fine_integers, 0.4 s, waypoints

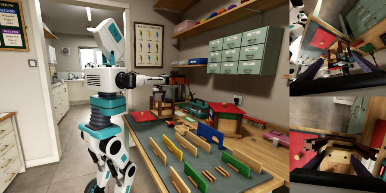R 584 -137 891, -1 -1 -100, 84 -54 -1, 100. L 479 137 1095, 17 -71 -68, 97 23 0, 128. Base. Camera -559 -839 1240, 77 60 -20, 62 -79 0
58409,-13726,89055,-27556,-15072,225,9960,47889,13716,109452,15000,19015,-6532,12800,0,0,0

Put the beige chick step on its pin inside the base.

58611,-13700,87500,-27583,-15094,55,8950,47848,13707,109469,14998,19003,-6548,12800,1,-3,-1
